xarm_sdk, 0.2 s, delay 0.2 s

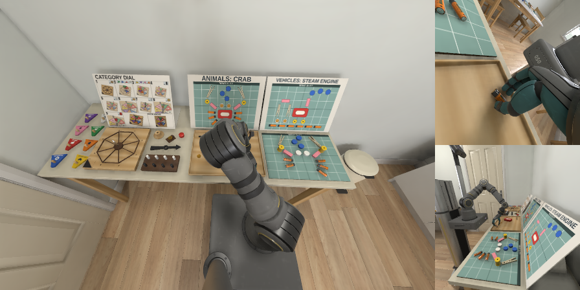R 336 18 27, 0 0 -100, -85 -52 0, 24, tips 13 21 104, 18 58 105, 4 57 105. Base. Camera 11 162 700, 56 2 -83, 4 -100 0
arm.set_servo_cartesian([335.9, 17.6, 26.6, 179.8, -0.2, -58.5])
arm.set_gripper_position(253)
arm.move_thumb(13.2, 20.9, 104.1)
arm.move_index(17.6, 57.8, 104.8)
arm.move_middle(3.9, 57.1, 104.8)
base.move(0.0, 0.0, 0.0)

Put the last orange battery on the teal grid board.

arm.set_servo_cartesian([335.8, 17.3, 17.3, 180.0, -0.2, -58.5])
arm.set_gripper_position(249)
arm.move_thumb(13.2, 21.8, 104.1)
arm.move_middle(3.9, 56.1, 104.8)
